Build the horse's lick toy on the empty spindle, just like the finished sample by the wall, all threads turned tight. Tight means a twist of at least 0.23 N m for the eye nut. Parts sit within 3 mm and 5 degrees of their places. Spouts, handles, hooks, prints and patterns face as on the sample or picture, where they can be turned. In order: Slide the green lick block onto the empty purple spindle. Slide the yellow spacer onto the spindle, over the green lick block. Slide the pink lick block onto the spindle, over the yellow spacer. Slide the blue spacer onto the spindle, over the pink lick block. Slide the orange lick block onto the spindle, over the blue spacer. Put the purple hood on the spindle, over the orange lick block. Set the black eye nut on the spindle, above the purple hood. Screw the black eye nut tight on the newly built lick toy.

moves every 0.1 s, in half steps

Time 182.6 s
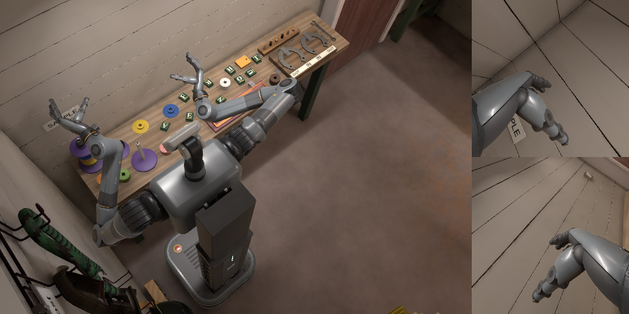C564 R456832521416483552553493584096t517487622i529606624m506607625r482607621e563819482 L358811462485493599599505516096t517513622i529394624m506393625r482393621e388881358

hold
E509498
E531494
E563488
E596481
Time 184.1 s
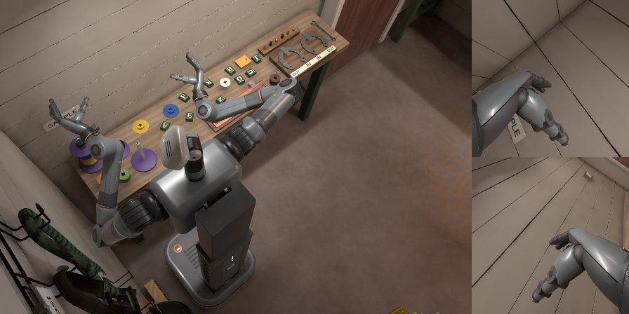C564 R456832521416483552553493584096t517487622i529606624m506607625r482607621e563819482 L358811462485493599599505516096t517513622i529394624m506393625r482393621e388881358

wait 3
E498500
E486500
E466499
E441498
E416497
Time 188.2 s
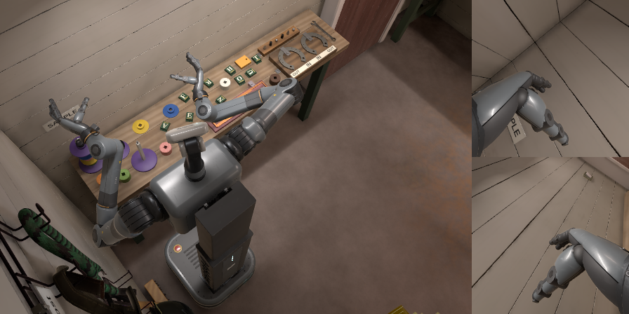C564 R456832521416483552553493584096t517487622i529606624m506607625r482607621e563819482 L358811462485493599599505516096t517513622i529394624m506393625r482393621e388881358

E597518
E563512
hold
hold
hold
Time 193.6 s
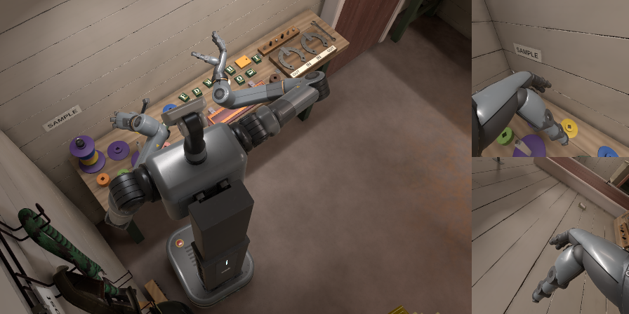C564 R485802524428483567569493572096t517487622i529606624m506607625r482607621e580789466 L404859479504581559600498496096t517513622i529394623m506393625r482393621e404859370

B500500436
R498498499 B500500447
B500500461
B500500478
R496500501 L496500499
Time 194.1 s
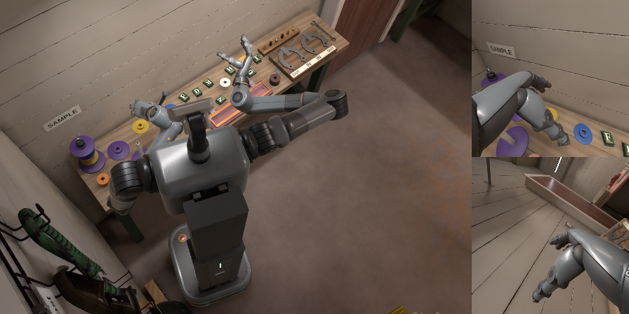C564 R507802522439483577579493561096t517487622i529606623m506607625r482607621e594788448 L420859490513581558598498481096t517513622i529394623m506393625r482393621e404859384

R494500500 B500500499
L496500499 B500500499
B500500496
B500500493
B500500490
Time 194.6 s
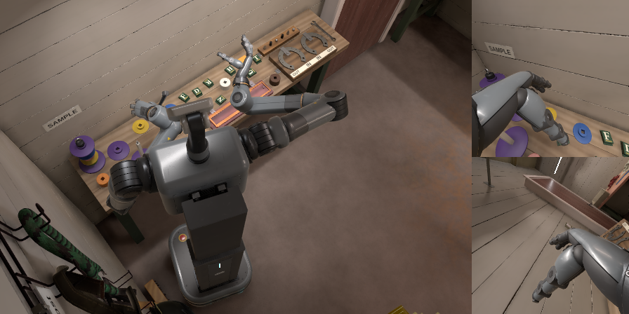C564 R508802521440483578580493560096t517487622i529606623m506607625r482607621e594789447 L421859490514581557598498480096t517513622i529394623m506393625r482393621e404859385

B500500489
B500500488
B500500487
B500500486
B500500486
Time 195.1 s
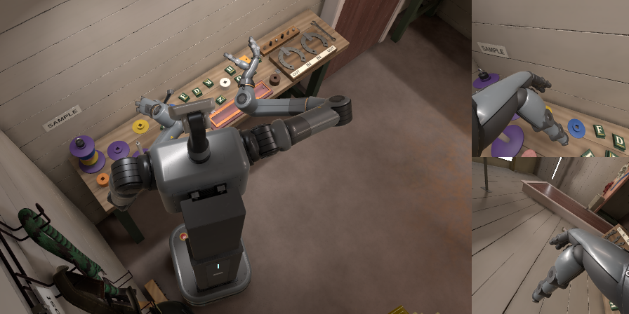C564 R515802520444483581583493556096t517487622i529606623m506607625r482607621e597789442 L427859493516581557597498475096t517513622i529394623m506393625r482393621e404859388

B500500485
B500500484
B500500482
B500500482
B500500482
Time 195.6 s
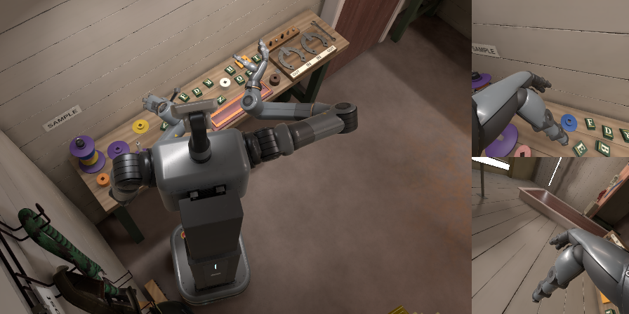C564 R524802518449483584586493551096t517487622i529606623m506607625r482607621e601789435 L434859497520581556595498469096t517513622i529394623m506393625r482393621e405859393

B500500483
B500500483
B500500483
B500500483
B500500483
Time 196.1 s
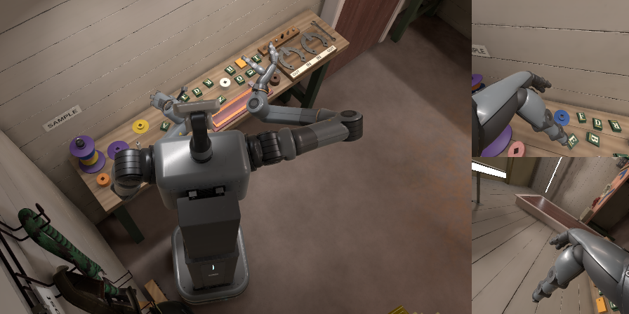C564 R533802515454483587589493545096t517487622i529606623m506607625r482607621e605789427 L442859499523581554593498463096t517513622i529394623m506393625r482393621e406859398

B500500484
B500500485
B500500486
B500500487
B500500489
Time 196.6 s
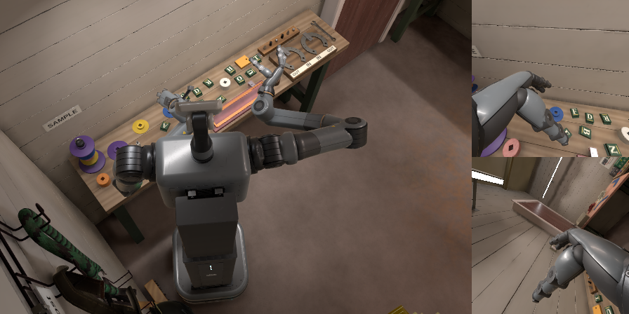C564 R540802512459483590591493540096t517487622i529606623m506607625r482607621e607789420 L448859501526581553591498458096t517513622i529394623m506393625r482393621e407859403

B500500490
B500500492
B500500493
B500500495
B500500496
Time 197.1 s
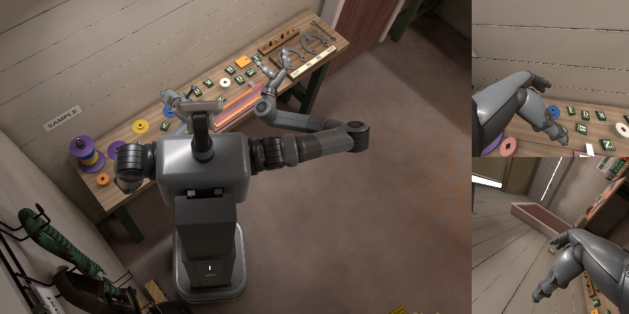C564 R544802510462483591592493538096t517487622i529606623m506607625r482607621e608789416 L452859502528581552590498456096t517513622i529394623m506393625r482393621e408859405

hold
hold
hold
B500500499
hold
B500500497
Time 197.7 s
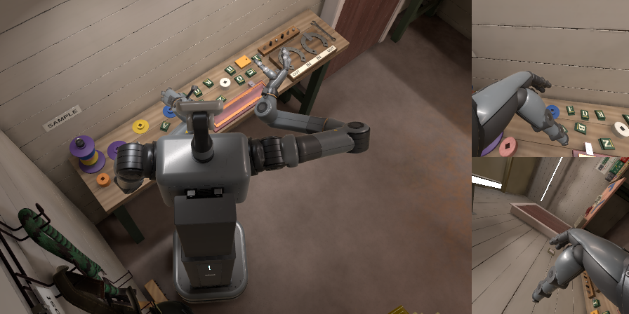C564 R544802510462483591592493537096t517487622i529606623m506607625r482607621e609789416 L452859502528581552589498455096t517513622i529394623m506393625r482393621e408859405

B500500497
B500500496
B500500495
B500500494
B500500494
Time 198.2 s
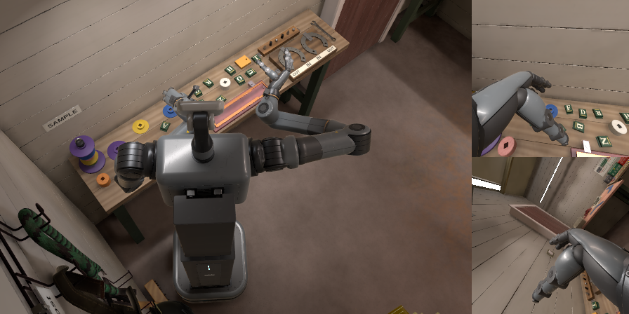C564 R546802509463483591593493536096t517487622i529606623m506607625r482607621e609789414 L454859503529581552589498454096t517513622i529394623m506393625r482393621e409859406

B500500495
B500500494
B500500493
B500500493
B500500493
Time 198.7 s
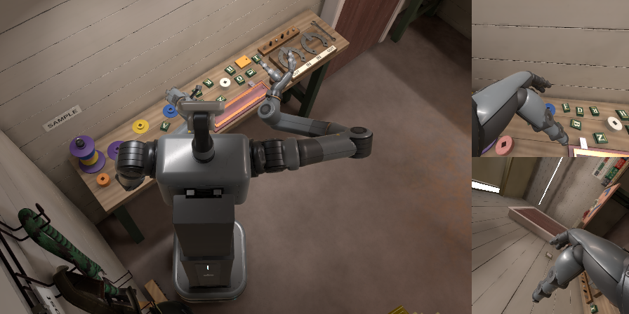C564 R550802508466483592594493534096t517487622i529606623m506607625r482607621e610789411 L457859504530581551587498452096t517513622i529394623m506393625r482393621e409859408

B500500492
B500500492
B500500491
B500500492
B500500491
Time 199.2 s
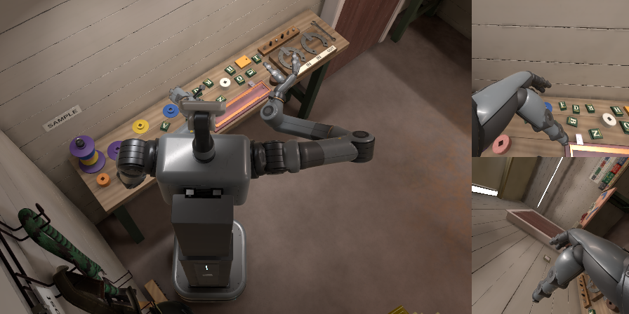C564 R554802505469483593595493531096t517487622i529606623m506607625r482607621e611789407 L461859504532581550586498449096t517513622i529394623m506393625r482393621e410859410

B500500491
B500500491
B500500491
B500500491
B500500491
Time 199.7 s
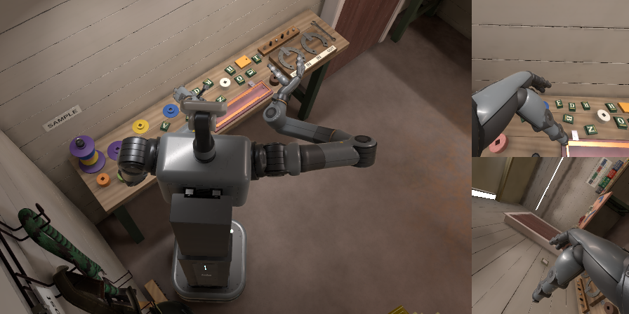C564 R557802503471483594596493528096t517487622i529606623m506607625r482607621e612789403 L465859505533581549584498446096t517513622i529394623m506393625r482393621e411859413

B500500491
B500500491
B500500491
B500500491
B500500492
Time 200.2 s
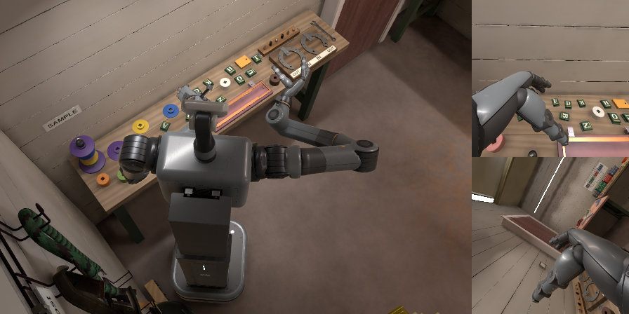C564 R562802501475483595597493524096t517487622i529606623m506607625r482607621e613789398 L469859506535581548582498443096t517513622i529394623m506393625r482393621e413859415

B500500492
B500500493
B500500492
B500500493
B500500493
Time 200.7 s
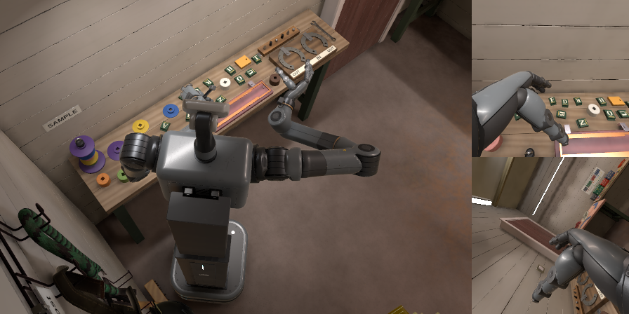C564 R565802498478483596597493521096t517487622i529606623m506607625r482607621e613789394 L473859506536581547581498441096t517513622i529394623m506393625r482393621e414859417

B500500494
B500500494
B500500495
B500500495
B500500496
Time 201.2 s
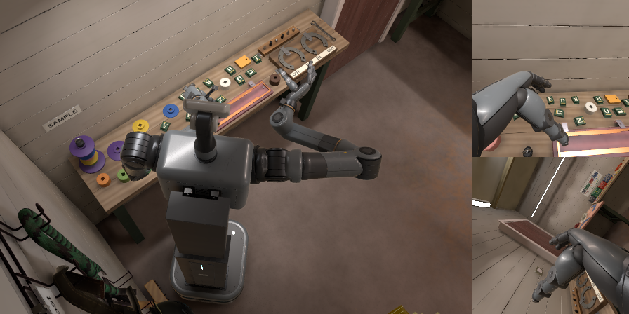C564 R568802496480483596598493519096t517487622i529606623m506607625r482607621e613789392 L476859506537581546579498439096t517513622i529394623m506393625r482393621e414859419

B500500496
B500500497
B500500498
B500500498
hold
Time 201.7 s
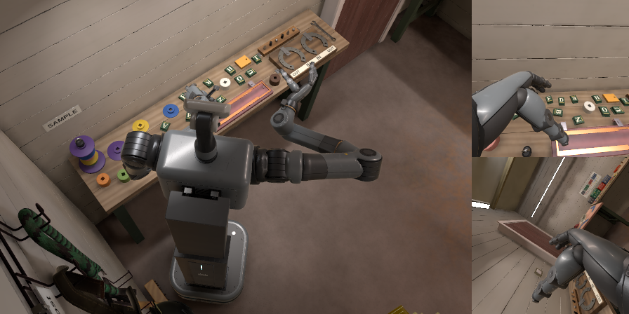C564 R569802496481483597598493518096t517487622i529606623m506607625r482607621e614789390 L477859506538581546579498439096t517513622i529394623m506393625r482393621e415859419

hold
B500500497
B500500490
B500500480
B500500469
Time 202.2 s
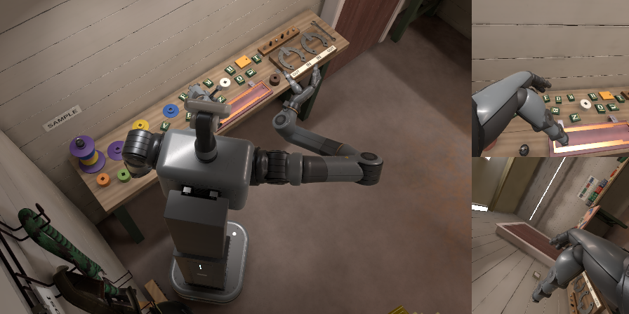C564 R573802492484483597599493515096t517487622i529606623m506607625r482607621e614789387 L482859506539581544576498436096t517513622i529394623m506393625r482393621e416859421

R504500497 B500500458
L504498499 B500500449
B500500441
R501500498 B500500436
B500500429
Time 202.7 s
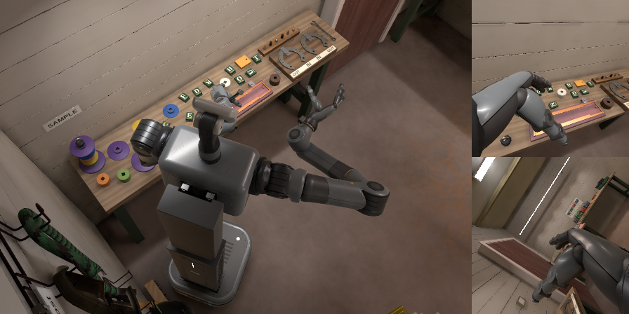C564 R595802471505483598600493494096t517487622i529606623m506607625r482607621e613789361 L509859504548581535561498421096t517513622i529394623m506393625r482393621e426859433

B500500424
L501500497 B500500421
B500500418
B500500417
B500500419
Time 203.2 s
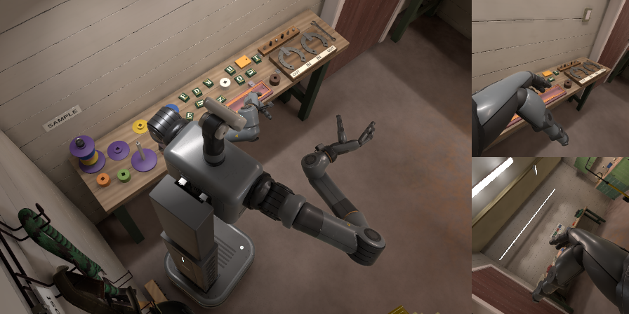C564 R618802434533483593593493465096t517487622i529606623m506607625r482607621e603789324 L545859490556581519536498407096t517513622i529394623m506393625r482393621e445859448

B500500421
B500500424
B500500428
B500500434
L499500502 B500500441
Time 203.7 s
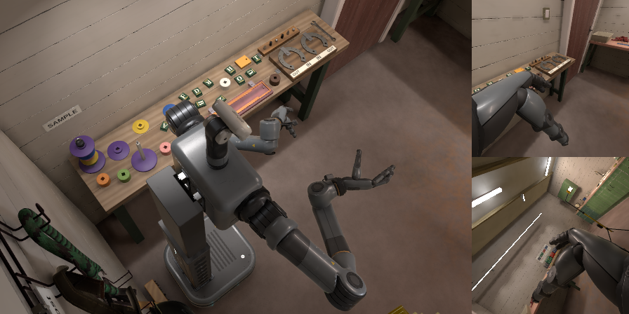C564 R628802396557483581581493442096t517487622i529606623m506607625r482607621e583789294 L573859470559581504510498400096t517513622i529394623m506393625r482393621e465859455

B500500450
B500500459
B500500468
R500498504 B500500479
L498500503 B500500489
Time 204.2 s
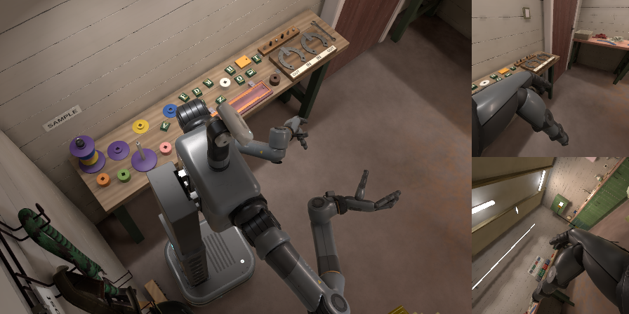C564 R629802378566483573573493432096t517487622i529606623m506607625r482607621e570789280 L583859458559581497497498400096t517513622i529394623m506393625r482393621e476859457

R500500504 B503500497
B513500500
B527500501
B540500501
B550500501
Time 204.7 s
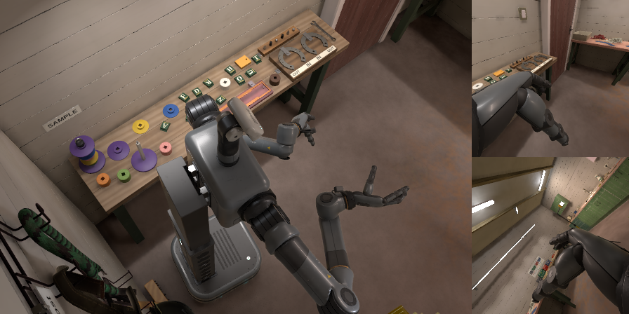C564 R639801383567482573573493432096t517487622i529606623m506607625r482607621e579789284 L594859464559580497497498400096t517513622i529394623m506393625r482393621e485859462

B558500500
B561500500
B562500500
B558500500
B550500499
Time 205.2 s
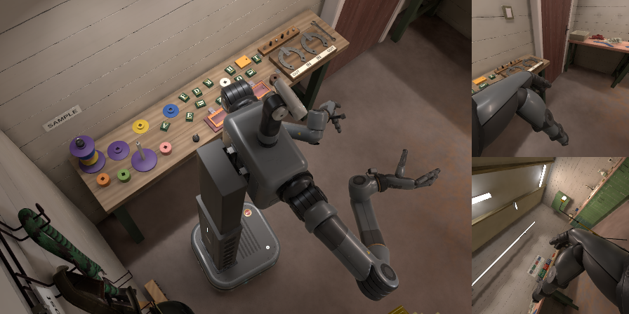C564 R666802398567483573573493432096t517487622i529606623m506607625r482607621e607789300 L621860478559581496497498400096t517513622i529394623m506393625r482393621e514859477

B540500499
B527500500
B513500500
B503500502
B499500505
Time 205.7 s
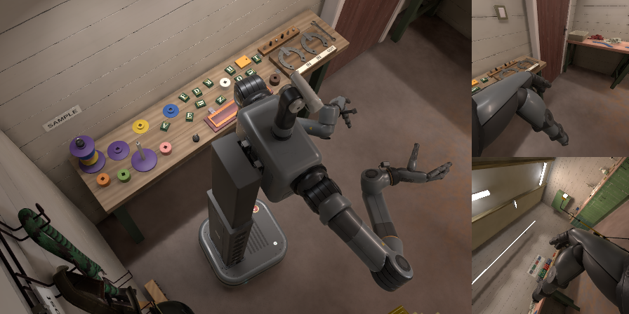C564 R677802404566483573573493432096t517487622i529606623m506607625r482607621e618789306 L632859484559581496497498400096t517513622i529394623m506393625r482393621e525859483

B499500511
B500500517
B500500522
B500500527
L497500501 B500500531
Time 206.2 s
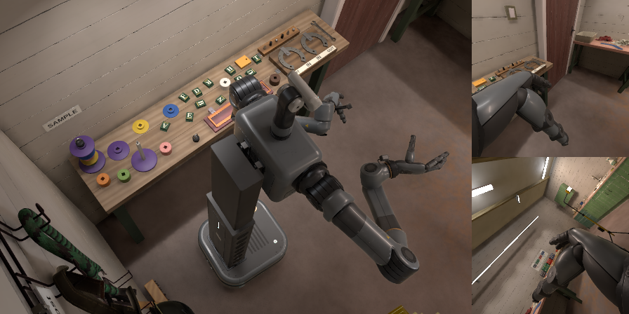C564 R677802415561483577578493437096t517487622i529606623m506607625r482607621e624789311 L626860491559581501504498400096t517513622i529394623m506393625r482393621e520859482

R496498500 B500500536
R497498501 L497498501 B500500540
B500500545
L500500503 B500500549
R500500503 B500500553
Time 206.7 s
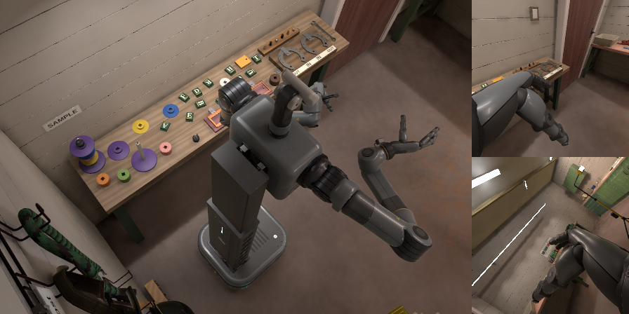C564 R673802438547483586587493451096t517487622i529606623m506607625r482607621e638790327 L610859505558581510521498402096t517513622i529394623m506393625r482393621e507859480

B500500557
L497500500500498500500 B500500561
B500500565
B500500568
B500500571
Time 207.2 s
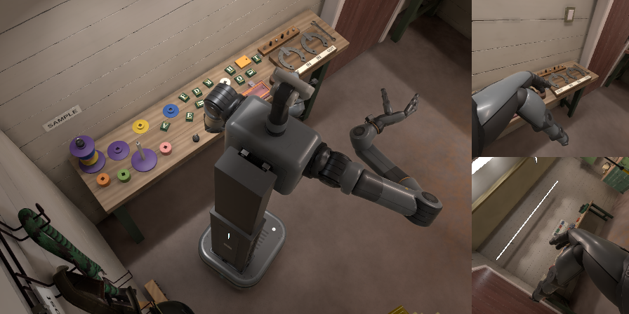C564 R661802471526483595596493473096t517487622i529606623m506607625r482607621e652790354 L583859521554581524544498410096t517513622i529394623m506393625r482393621e491859472

R498500501 B500500574
R498500501 B500500577
B500500579
B500500581
B500500583
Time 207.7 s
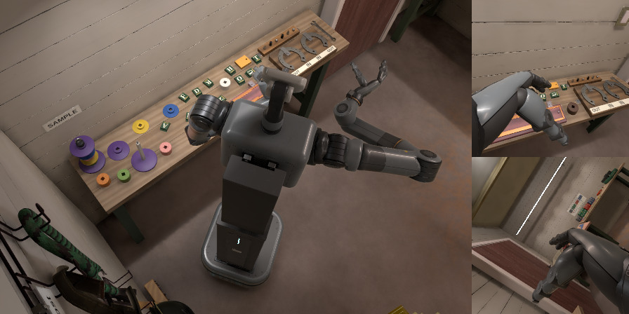C564 R639802502500483599600493499096t517487622i529606623m506607625r482607621e662790390 L551859530546581537566498425096t517513622i529394623m506393625r482393621e473859458

B500500586
B500500587
B500500588
B500500589
B500500589
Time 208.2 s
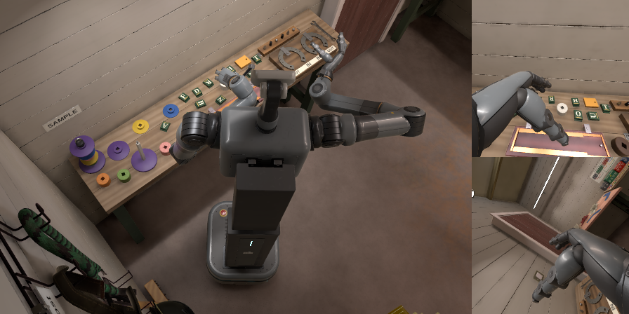C564 R597802534466483592594493533096t517487622i529606623m506607625r482607621e659790432 L505859529530581551588498452096t517513622i529394623m506393625r482393621e459859436

B500500589
B500500588
B500500587
B500500587
B500500587
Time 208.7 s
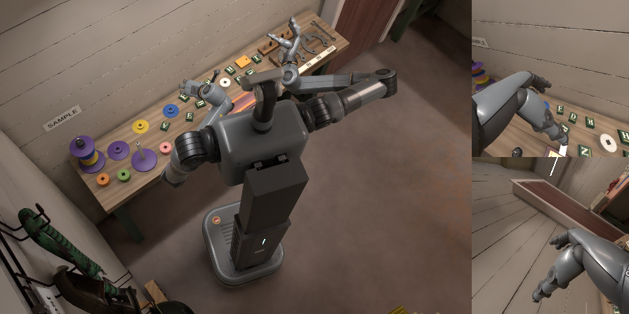C564 R552802548438483576578493562096t517487622i529606623m506607625r482607621e643790472 L466859514512581558599498483096t517513622i529394623m506393625r482393621e452859411

B500500584
B500500583
B500500581
B500500578
B500500575
